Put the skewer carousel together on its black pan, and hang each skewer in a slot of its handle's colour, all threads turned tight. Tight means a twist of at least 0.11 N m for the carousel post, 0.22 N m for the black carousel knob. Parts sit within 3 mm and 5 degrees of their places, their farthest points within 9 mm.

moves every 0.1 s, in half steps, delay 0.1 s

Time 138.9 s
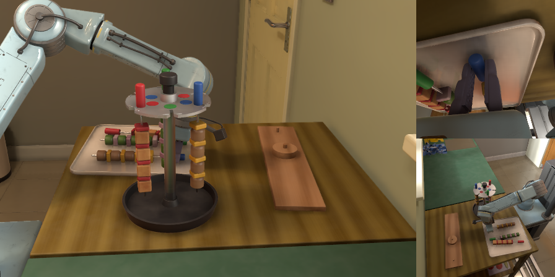C525 R484625486483598500501500400015e416549482

Re493534536
Re493536536
Re495536534
R500500500500502500500e496538531
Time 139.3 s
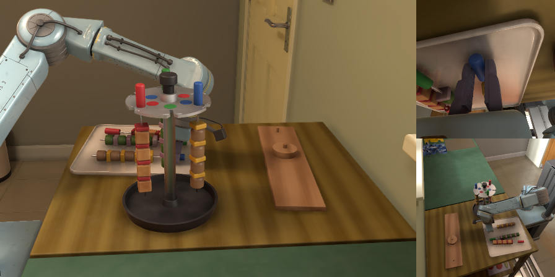C525 R484625486483599500501500400015e414556490

R500496500e497532525
R500486500e498510509
R502470500500500498500e495488495
R502452498498500492500e482478492
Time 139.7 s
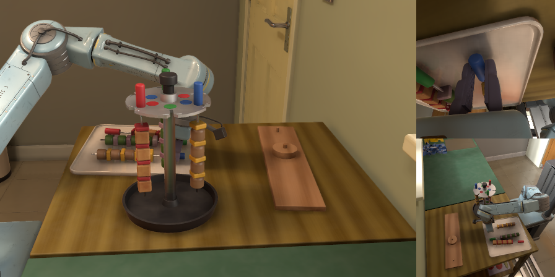C525 R484624486483599500500500400015e413562495

R499434496497502484500
R496422489494506473500
R490418482493506465500
R483416477492506463500
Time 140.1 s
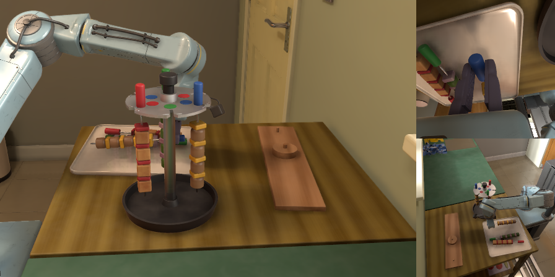C525 R484610484496600498498498400015e405556494

R478418474492506463500
R473422469492508463500
R469428468492508463500
R466436466492506463500
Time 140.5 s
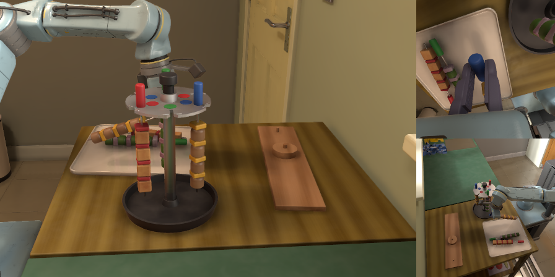C525 R480592479524597493491495401015e387553495

R464444465492506463500
R462448463492508463500
R464456463493508465500
R464462463493508465500
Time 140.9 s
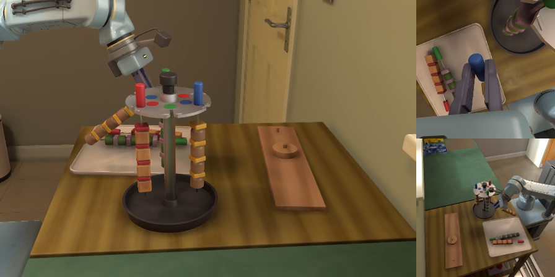C525 R472579471550586486484493401015e370557498

R464466463490506463500
R468468462490506463500
R471472459492508463500
R475474458492508463500
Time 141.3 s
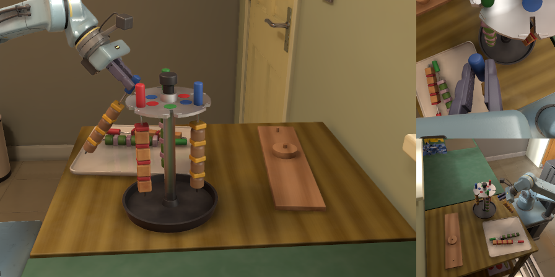C525 R464572462571568479478493403015e358566503

R478476462492508463500
R484478462492508463500e479542515
R491480465492506463500e484538513
R495480468492506463500
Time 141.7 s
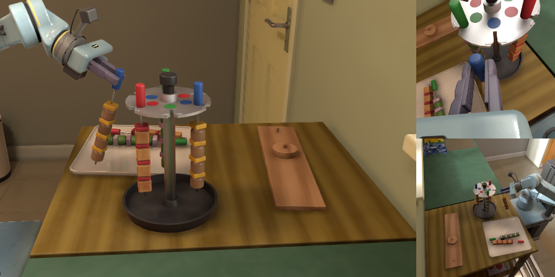C525 R459566454585544472470496405015e352577507

R499484478493506467500
R503490487495506475500e498524509
R503494493497504484500e494510501
hold
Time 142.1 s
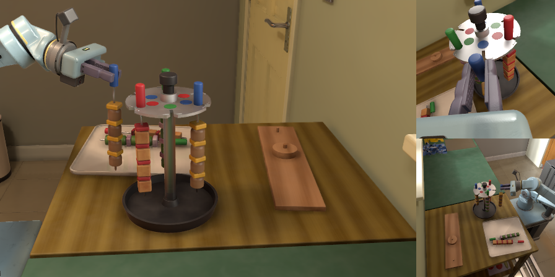C525 R459563448592521466466499406015e351584510

R502500500500500498500
hold
hold
R516504497
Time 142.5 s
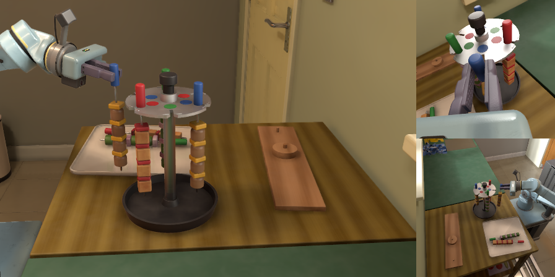C525 R460562448592517465465500406015e351584510

R533506491
R540506488
R534504489
R529504492
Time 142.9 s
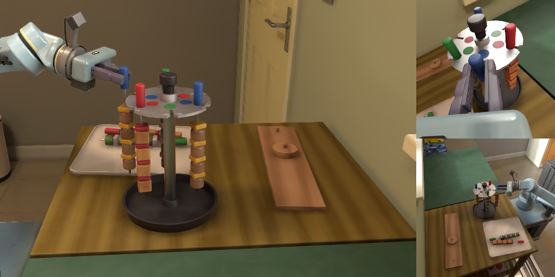C525 R465563446592517465465500406015e356582510

R525506493
R519504492
R513502495
hold
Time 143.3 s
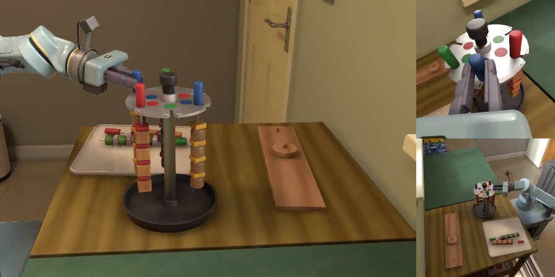C525 R471564445592517465465500406015e362580511

hold
hold
R500506498
R500510498500500500510
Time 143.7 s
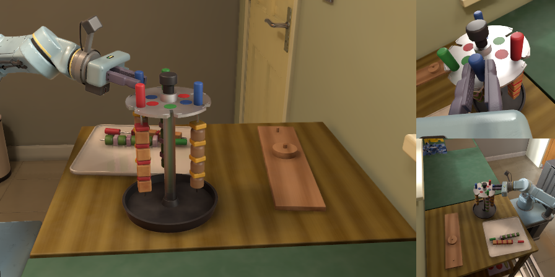C525 R472565444592517466465500406015e363579511

R500508500500500500508
hold
hold
hold
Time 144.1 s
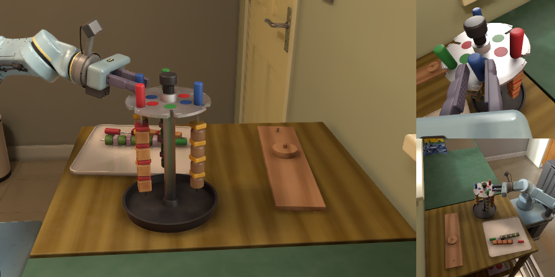C525 R472566444592517466465500406023e363580511

R494500499
R487498499e483494495
R475492505
R466488513500500502500
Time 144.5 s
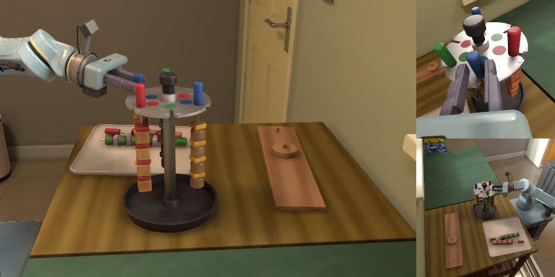C525 R470566444592517466465500406023e361580511

R466496521503496516500
R473504526506494527500
R482512532507494533500
R489520543507494535500
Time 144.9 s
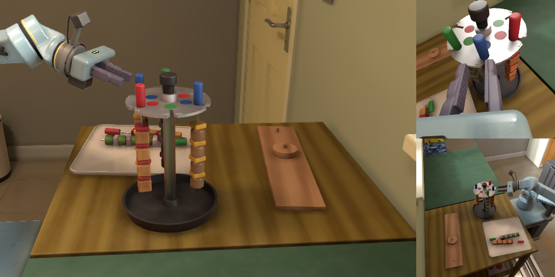C525 R463565449590531469468498405023e352577507

R496526548508496537500e507488496
R502530551508496537500
R511536553507494535500
R515540554507492535500e526480497
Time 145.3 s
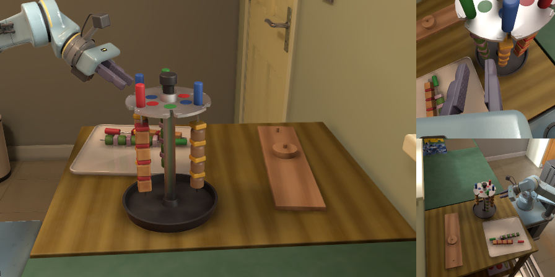C525 R462571460579556475473495404023e353574506

R520544555507494535500
R526548556507494535500
R528550557507494535500
R530552557507494535500
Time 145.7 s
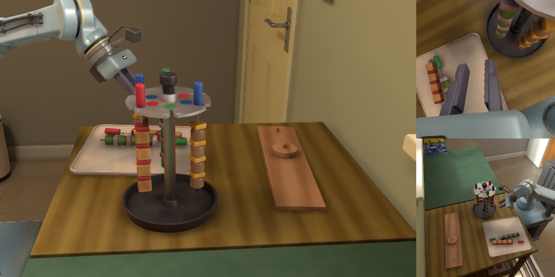C525 R467581472562576481479493402023e360569505

R535554558507494535500
R537554558507492535500
R536554556509492535500
R534554556509494535500
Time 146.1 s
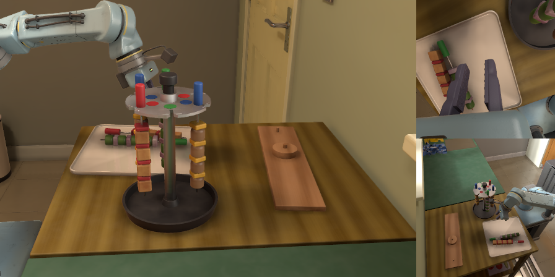C525 R474593485540591487486493401023e373564504

R534552554507494535500
R533552552507494535500
R529550549509494535500
R524550546507494535500
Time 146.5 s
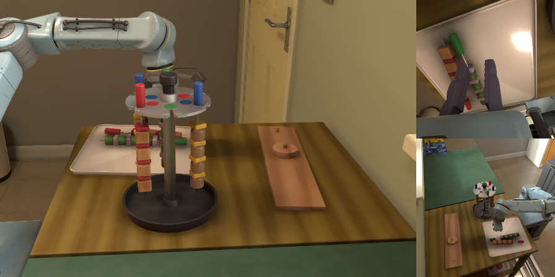C525 R481605497515599494492495400023e390562502

R517548541507494535500
R513544532507494533500
R506532519508494527500
R500522510506496519500
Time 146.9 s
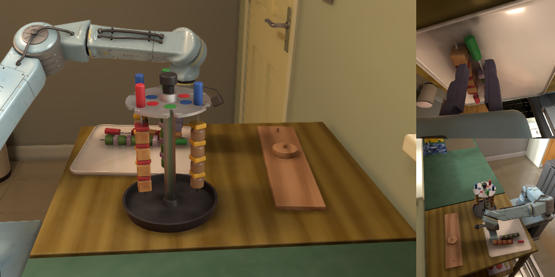C525 R485615505489599498497498400023e407564499

R499512504502498510500
R498504502501500504500
hold
hold
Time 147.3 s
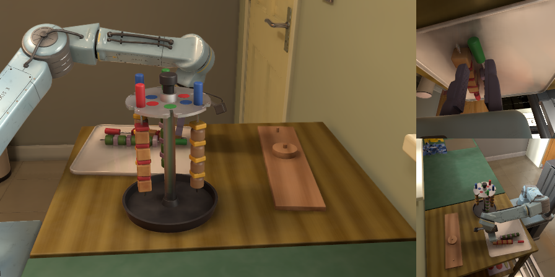C525 R484617506482598500499500400023e412564498

R502512500
R502526502500498500500
R500532502
R498530500
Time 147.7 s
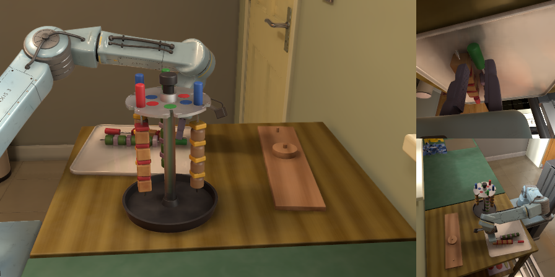C525 R485620506482598500499500400023e413566498

R496532501
R496536501496500501493
R496538503
R496536503492498502477
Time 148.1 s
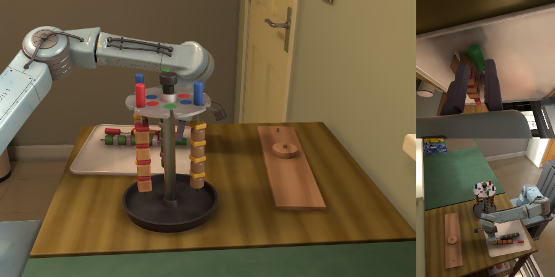C525 R485621507484599504499503400021e412566499

hold
hold
hold
hold
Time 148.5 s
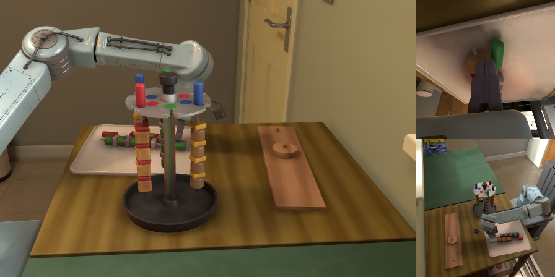C525 R484621507484599503500503400000e412566499

hold
hold
Re498534521
Re498548529
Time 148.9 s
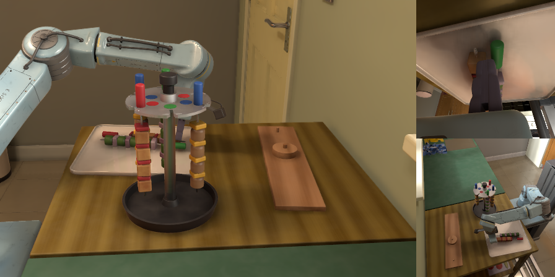C525 R484621507484599502500502400000e412566499

Re499556533
Re499558533
Re500554529
R500526498
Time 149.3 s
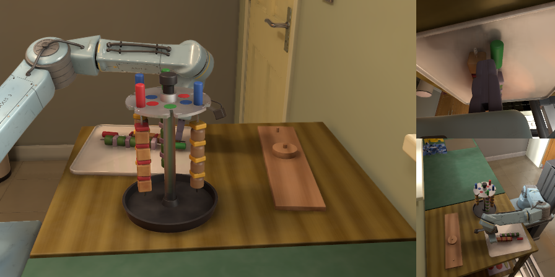C525 R484621507483599502500502400000e412573503

R500512498
R500482498499498496500
R499446494505494487500
R488412482512488479500
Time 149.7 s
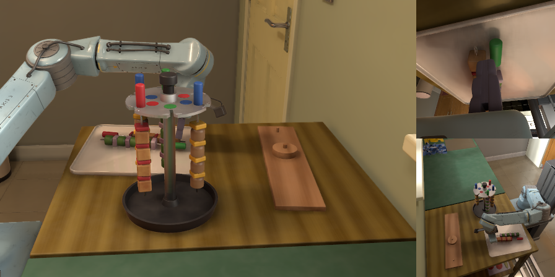C525 R484618507485599501501502400000e411574504

R479404468515484474500
R485440475508490482500
R494480489
R502502500
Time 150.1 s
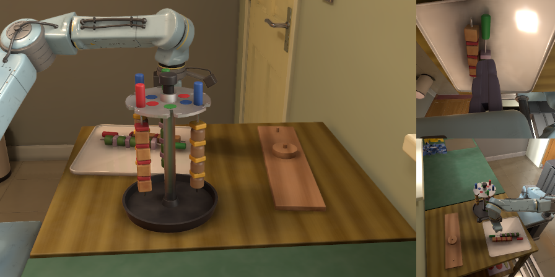C525 R481602502499600509510509401000e401562500

R500500500500500500500
R500500500
hold
R500500500500496500522
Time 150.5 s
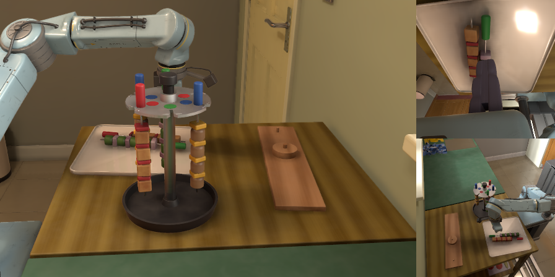C525 R481602502499600509510509401000e401562500

R496498501498482498500
R494496501496464499500
R487500505496448499500
R477504507495438497500
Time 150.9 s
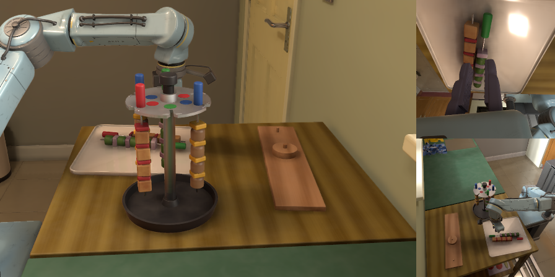C525 R480601502499600507529507405023e400560498

R469506510495434497500
R466508513493432497500
R462512516493434497500
R457514517494434499500
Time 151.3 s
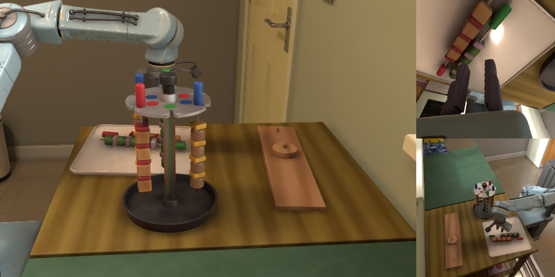C525 R474603504499600502572502431022e394553495

R457512517494434499500
R455514518493434497500
R453514520493434497500
R453514520493434497500
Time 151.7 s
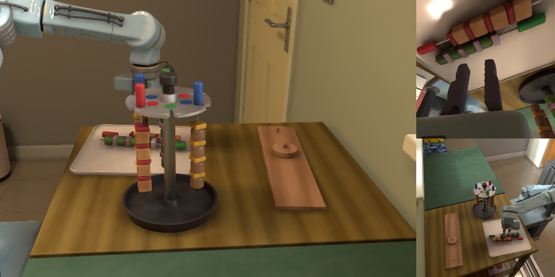C525 R464606508502600497597498475022e385548491

R453514520493434497500e461482481
R451512520493432497500e463482481
R453512522494434499500
R453514520494436499500
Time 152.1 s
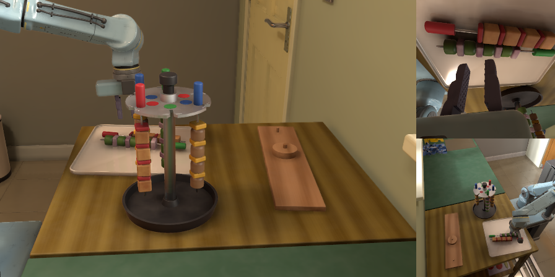C525 R453609513506600494596496526022e377543486

R453516520495434497500
R455516522495434497500
R459516519493434497500
R463516518493434497500
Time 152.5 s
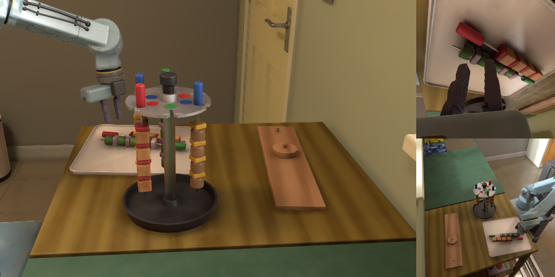C525 R443612517512599494572496570022e371538480

R468516515494434499500
R476516511494436499500
R485512507495446497500e499490486
R493510504496460499500
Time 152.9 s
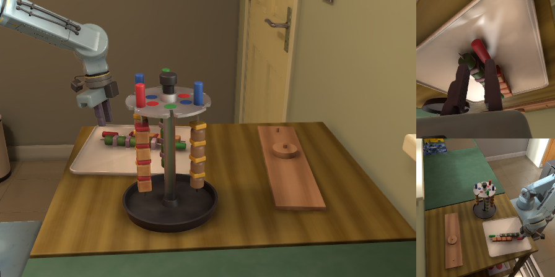C525 R437616520516599496530499595022e371535475

R496506503498478500500
R500502500500494500500
hold
hold
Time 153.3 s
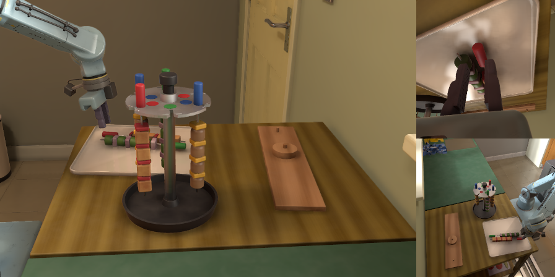C525 R436617520517598497516500599022e371534473

R502512502
R503526504
R503532504
R500530500
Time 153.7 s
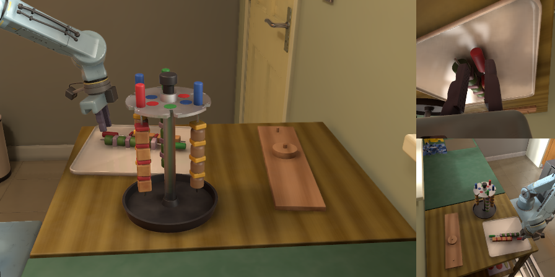C525 R437620521517598497517500599022e371535475

R500524498
R502518498500500500494
R502510498
R499504496500500500478
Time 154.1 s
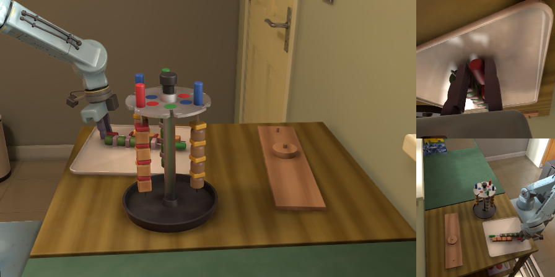C525 R437625521517598497517500599020e372536478

hold
hold
hold
R500498500
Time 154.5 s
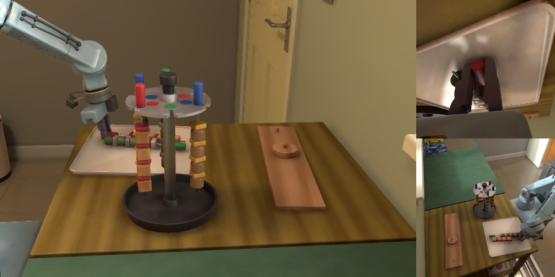C525 R437625520517598497517500599015e372536477

R500488500
R500476500
R500460498496496503500
R503448495489488508500
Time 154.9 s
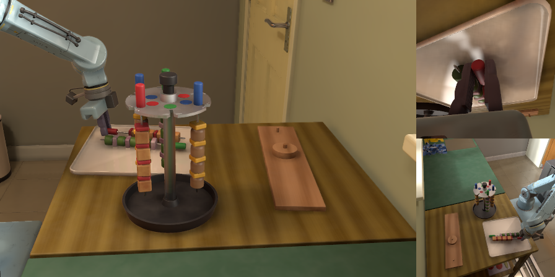C525 R437622520516599497516500599015e372535476

R511444485483480518500
R521444475476474523500
R533444464475472526500
R542444457475470526500
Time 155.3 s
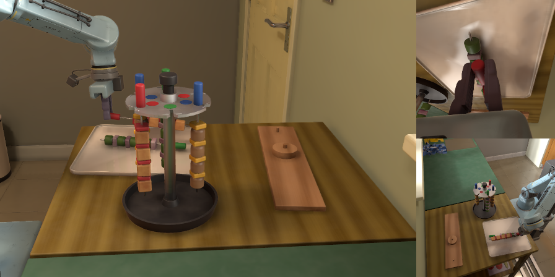C525 R440609516504599484499516599015e378533473

R550444447475470526500e554508505
R553446442473470526500
R557448441473470526500
R561448438475470526500
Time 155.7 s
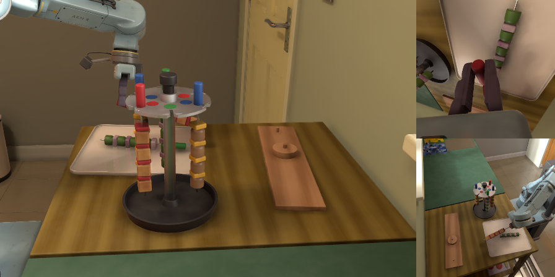C525 R451597504491593465472532591015e390534474

R562450436475470526500
R562450436475470526500
R565454438473470526500
R565454438473470526500
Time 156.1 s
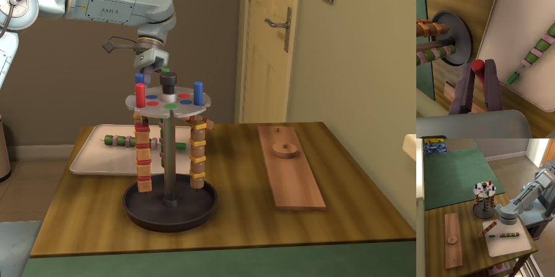C525 R465586490484582445447540574015e403537474

R563456442475470526500
R563454442475470526500
R562456446473470526500
R561458449473468528500
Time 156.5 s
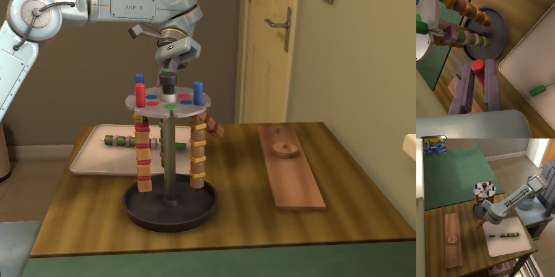C525 R479576478484566427425540552015e414543476

R559462451475468528500
R555464452475468526500
R554466456474470524500
R551468461475470526500
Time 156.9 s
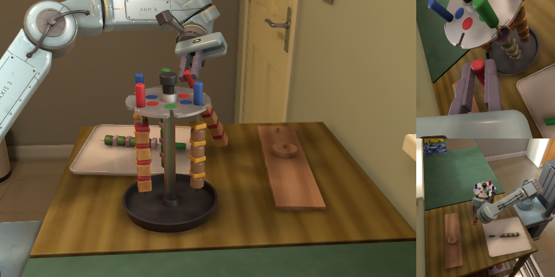C525 R492568467492547412408531525015e422548478

R546472466475470526500
R541474469475468526500
R531478473475468526500
R522482479474470524500
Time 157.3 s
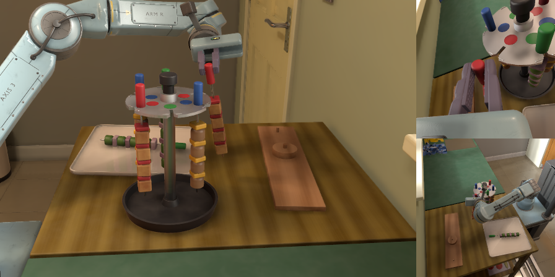C525 R502562460505529404401514499015e424549477

R512490489481478518500
R505494495488484513500
hold
R498500500498498502500
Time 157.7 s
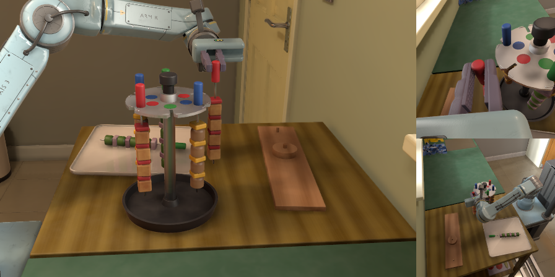C525 R504560457517518403402500483015e421545475

R500500500
hold
hold
hold
R485502489
